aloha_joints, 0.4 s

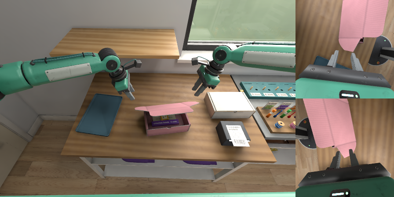R joints 103 49 -117 97 111 -61 -55, 608 -243 244, -2 29 -96, 100 7 0, 28. L joints 84 35 -92 100 89 -67 -22, 596 69 241, 6 -32 -95, -100 -7 -4, 40. Torso joints 727. Base. Head -1 49. Camera 136 -3 735, 66 -1 -75, -1 -100 0
[1.466, 0.614, -1.603, 1.752, 1.548, -1.175, -0.382, 0.36, 1.792, 0.847, -2.041, 1.688, 1.934, -1.067, -0.953, 0.25, 0.727, 0.000, 0.000, 0.000, -0.012, 0.849]

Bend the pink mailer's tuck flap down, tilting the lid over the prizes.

[1.468, 0.640, -1.721, 2.071, 0.948, -1.110, 0.007, 0.36, 1.901, 0.680, -2.127, 1.911, 1.759, -1.084, -0.563, 0.04, 0.726, 0.000, 0.000, 0.000, -0.011, 0.849]
